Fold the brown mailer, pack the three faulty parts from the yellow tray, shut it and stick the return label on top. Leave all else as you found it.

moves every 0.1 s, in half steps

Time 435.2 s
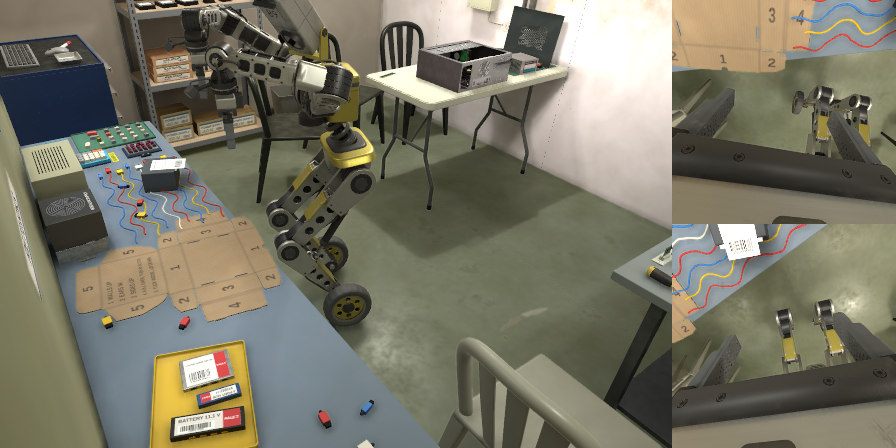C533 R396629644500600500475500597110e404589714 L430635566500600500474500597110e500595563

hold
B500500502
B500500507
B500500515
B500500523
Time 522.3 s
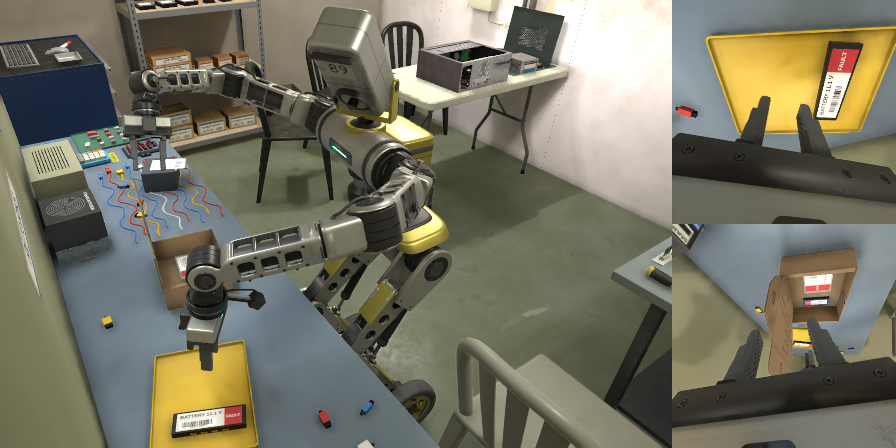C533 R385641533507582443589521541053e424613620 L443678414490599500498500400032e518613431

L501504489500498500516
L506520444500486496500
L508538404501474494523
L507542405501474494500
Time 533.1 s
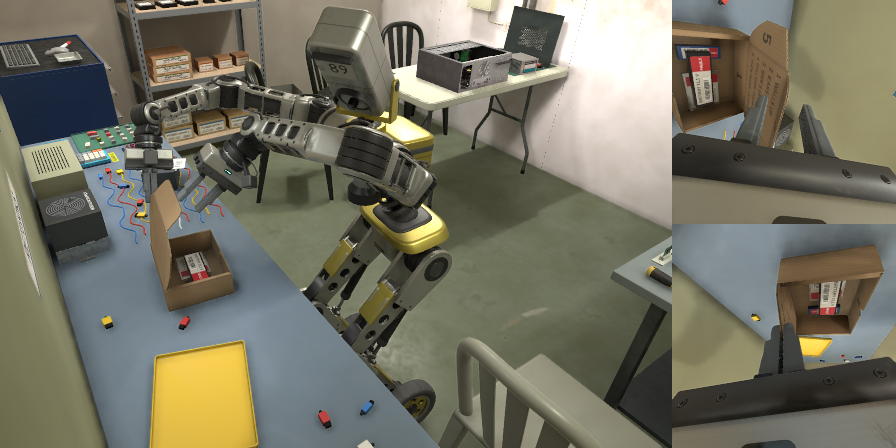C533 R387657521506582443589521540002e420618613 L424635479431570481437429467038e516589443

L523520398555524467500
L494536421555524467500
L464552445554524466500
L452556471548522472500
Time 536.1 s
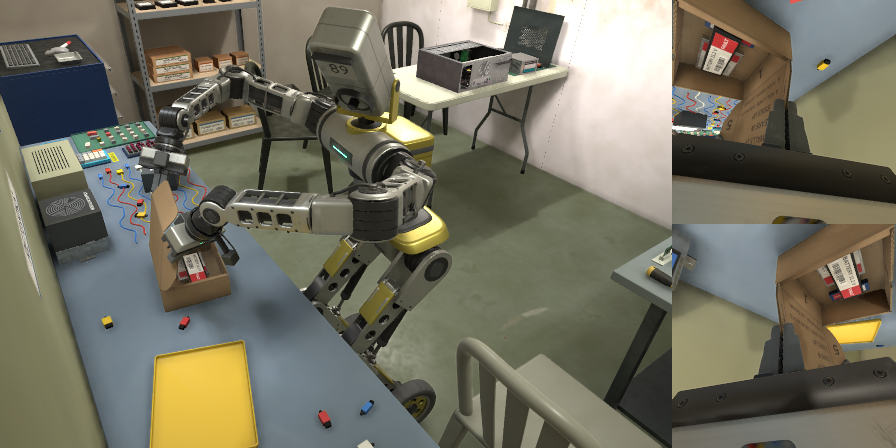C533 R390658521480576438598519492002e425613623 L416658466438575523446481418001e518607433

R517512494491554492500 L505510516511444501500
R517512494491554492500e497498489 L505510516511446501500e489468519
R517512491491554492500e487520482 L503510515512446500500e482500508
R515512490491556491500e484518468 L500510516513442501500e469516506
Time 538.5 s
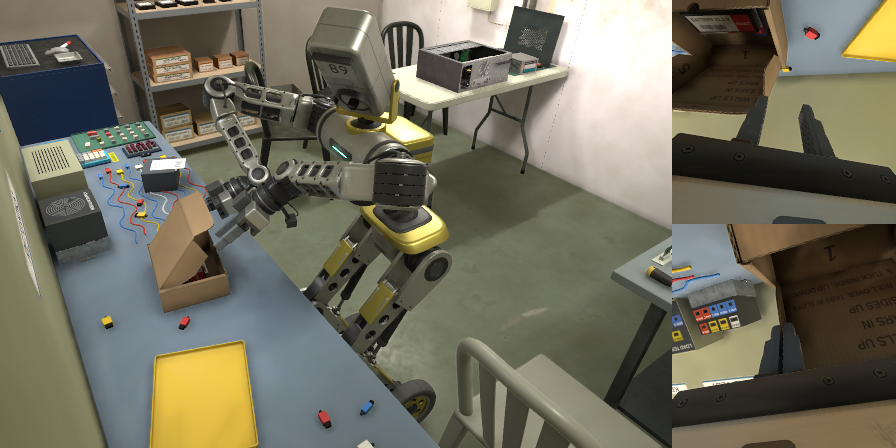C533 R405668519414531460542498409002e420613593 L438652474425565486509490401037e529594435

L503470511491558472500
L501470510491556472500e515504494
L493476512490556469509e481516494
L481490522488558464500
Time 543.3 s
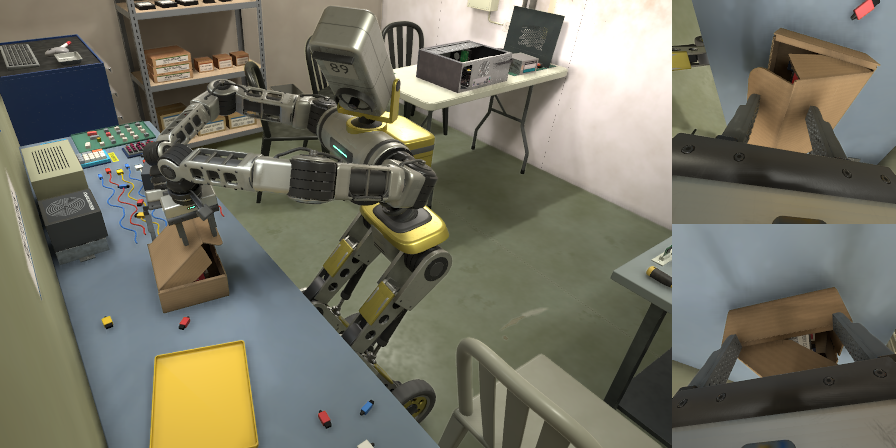C533 R399683521517591461591501542109e419620606 L424663489501598518409508458054e490603454

L491524495484500537490
L491522495482500540500
L491522495482500540490
L491522495481500542500
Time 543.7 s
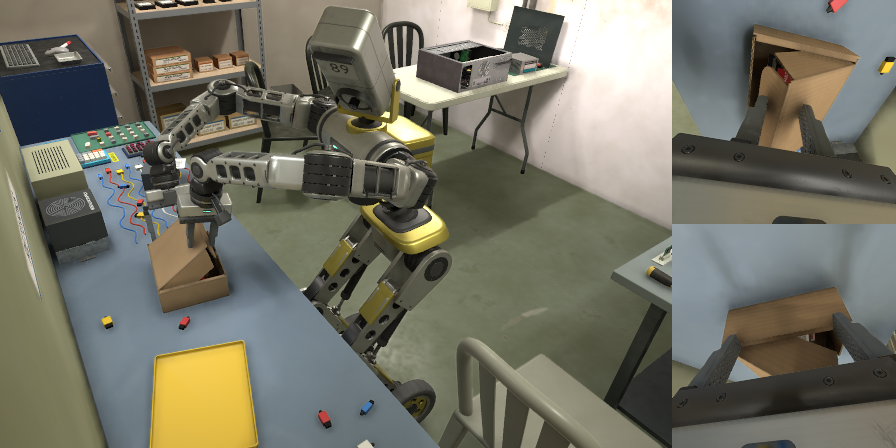C533 R399683520517590461591501542109e419620606 L423667489473596505411478459036e498599449

L491522495481500542497
L496524495482500540500
L499530497483500534500
L502532501486500529500
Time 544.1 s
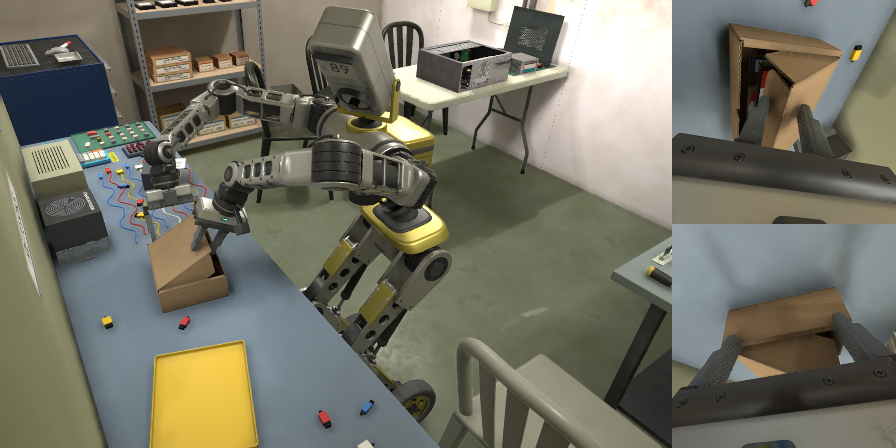C533 R399683520517590461591501542109e419620606 L424671489448585493422449464034e501594450

L503532502489500524505e492502507
L503528502492500518500
L502524501495500513500
L500520500496500507500
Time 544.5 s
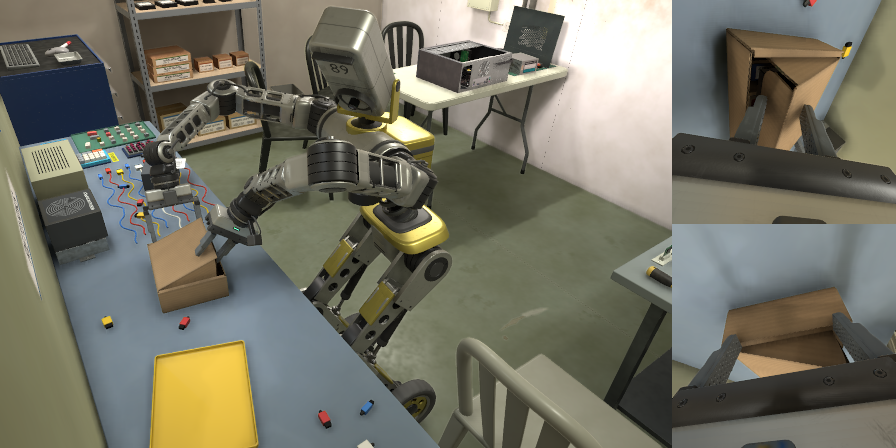C533 R399683520517590461591501542109e419620606 L425677490436576488430436468040e499596450

hold
L496506500500500500500
hold
hold
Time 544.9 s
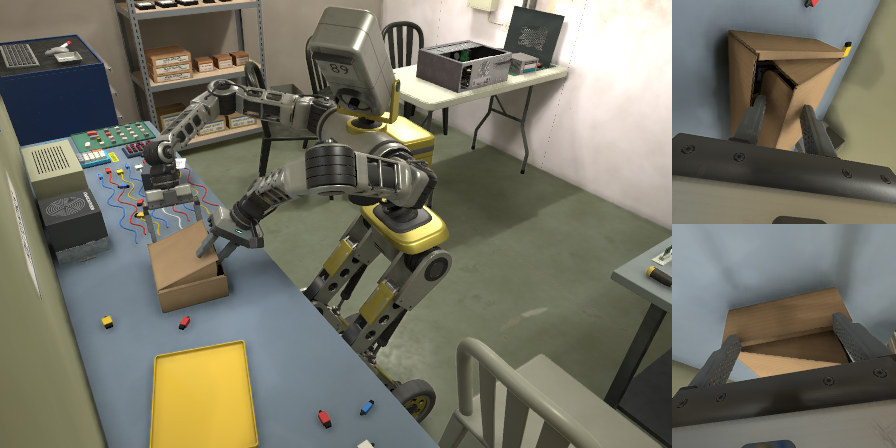C533 R399683520517590461591501542109e419620606 L426677490435575488431435468040e499596450

L496504495505502487503e505500496
L497502494514502467505e508502491
L500500496519502458500
R500532504 L510502503519502458517
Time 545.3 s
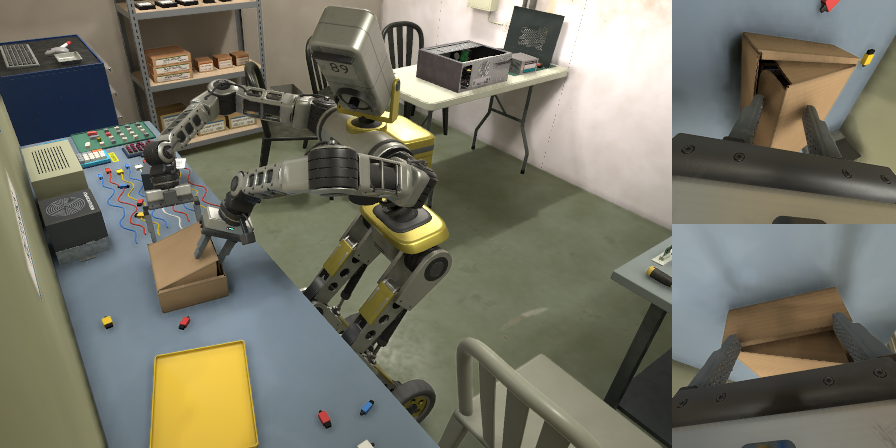C533 R399683520517590461591501542109e419620606 L427677490453588496418455464060e500596449

L517508507517500461500
L517510510517500466512
R498504512 L517516510515500469500
R494460527505500503489e508468518 L512518507513500473500
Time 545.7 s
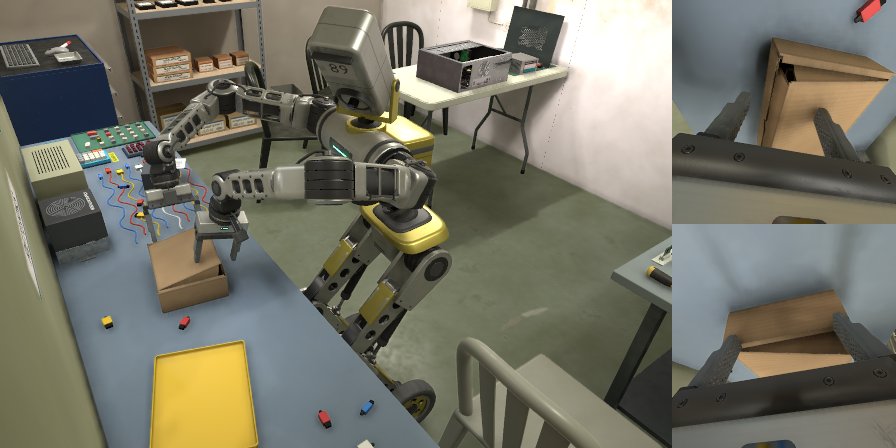C533 R399683522518591463591500542107e419620606 L430680491475597507411480460076e498600448

R489436556505504512500 L509520505508500477500
R485446592506510522491 L505518503508500482500
R483478616507514524500 L503520502505500487500
R483490621506514526490 L502520501502500492500
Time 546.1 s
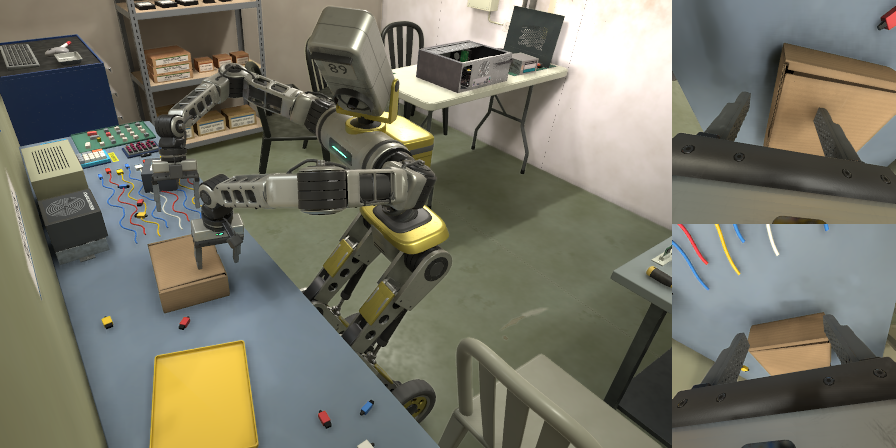C533 R396673542501594465593512535078e425613623 L431683492487598512409492459076e495605448

R484490622508514527500 L500514500
R484490622508514527490 L500508500500500500497
R483492621508514527500 L497476498502500501500
R482492623508514527491 L491432492504500500474
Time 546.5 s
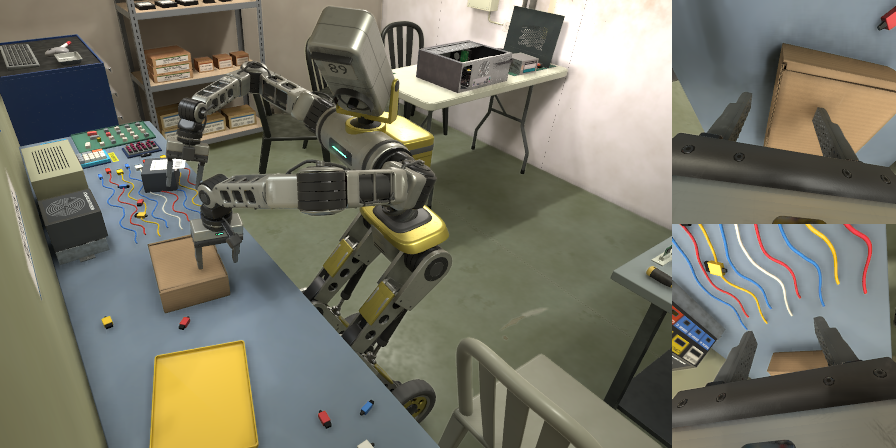C533 R392671568478593471592530526059e437617645 L431680492487598512409493459059e495605448

R483490624508514527500 L467418473513500501500
R484488622508512527490 L443438450524502502488
R483488621508514527500 L437466444529502502500
R483488621508514527490e586572548 L448478453524500502500
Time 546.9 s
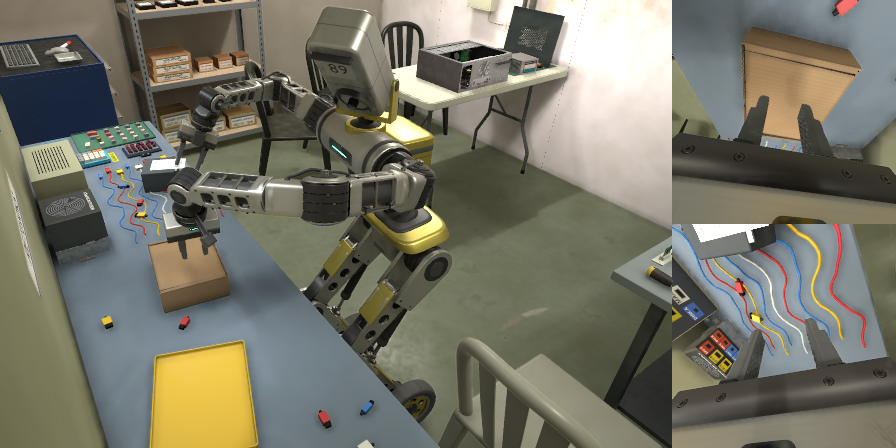C533 R389669594457587478586547519039e454630661 L420668482486595529409499460035e497608445

R483488624508514527500e585578536 L469486473513500501500
R484490622508514527495e583580524 L485496489
R485512609503514536500 L497500498502500501500
R483540584499510550500
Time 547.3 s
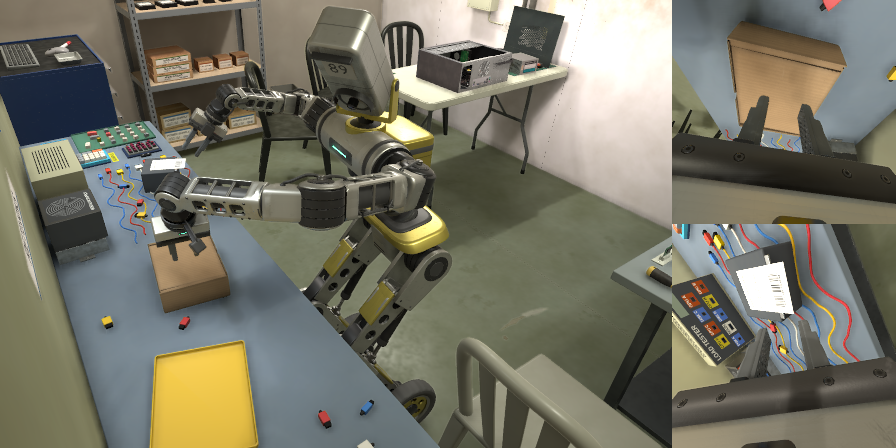C533 R385669618434574486573567513034e473647667 L417667480486593533408500460035e495611446

R486556554496506553500
R492554523495504545500e587566484
R496538503496502528500e550546484
R499516497499500511500
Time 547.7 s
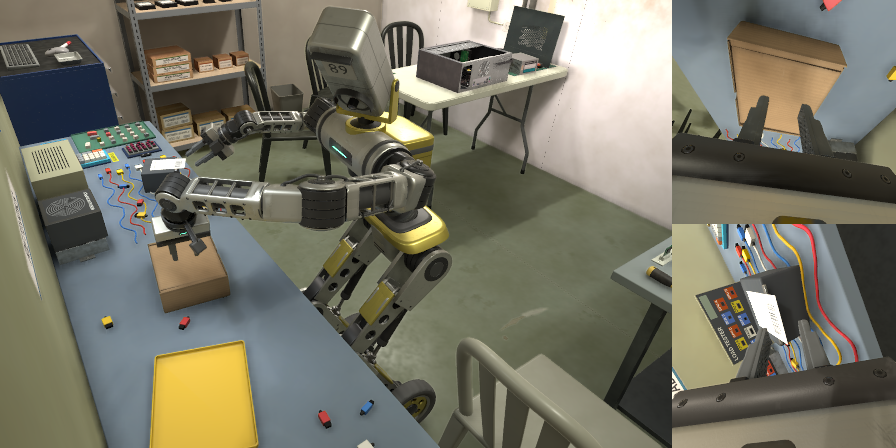C533 R384679622417553485552585509034e492661665 L417667480486593533409500460035e495611445

hold
R500502500500500500500
hold
R500500500
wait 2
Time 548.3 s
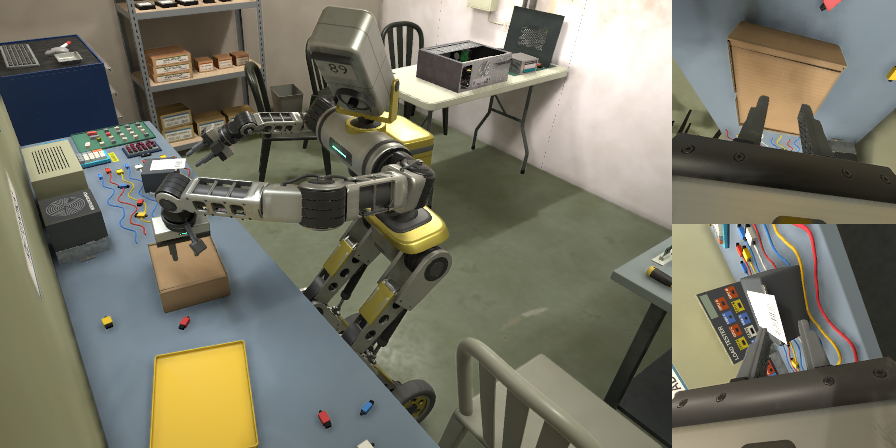C533 R384679622416553485552585509034e492661665 L417667480486593533409500460035e495611445

hold
L499500502
hold
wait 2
R483504497500500500497
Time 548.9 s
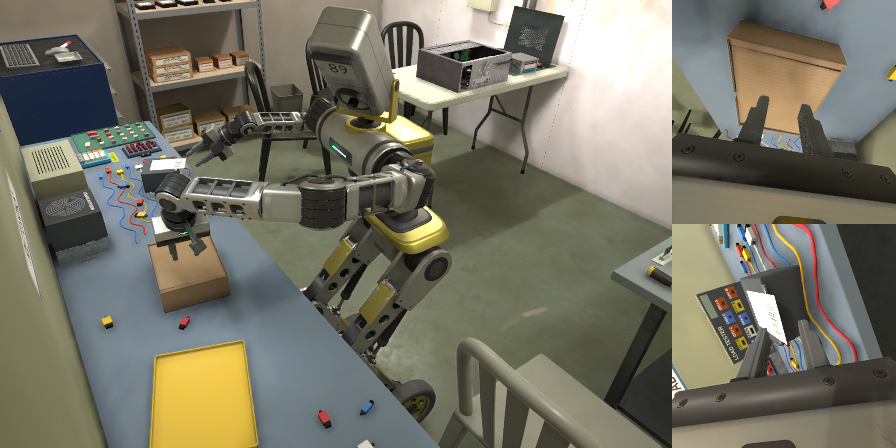C533 R384679622416553485552585509034e492661665 L417667480486593533409500460035e495611445

R466506495500500500494
R457506494
R460506494
R474504497e475496500
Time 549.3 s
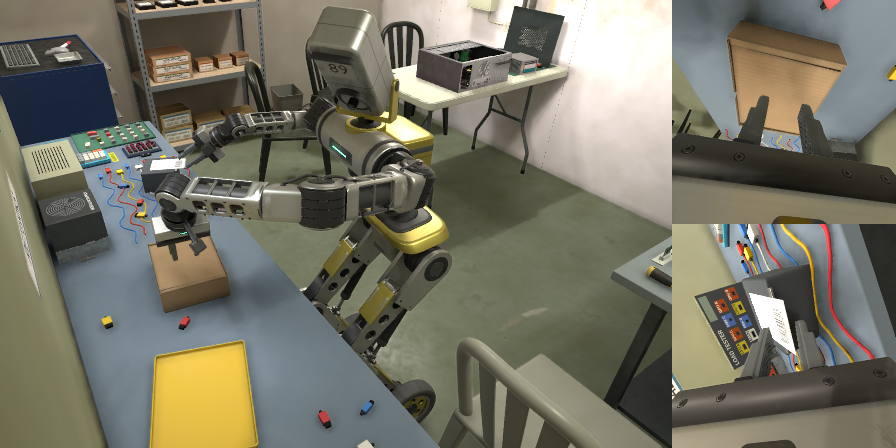C533 R376680621417553485552585509028e484659665 L417667480486593533409500460035e495611445

Re492504498
hold
R503500499500498500472
hold
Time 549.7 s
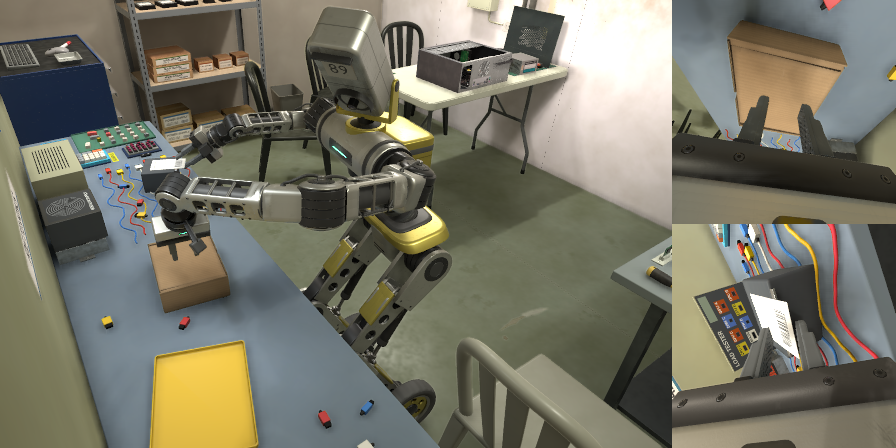C533 R375680621417553485552585509024e483659665 L417667480486593533409500460035e495611445

R500500500500500500500
hold
hold
hold
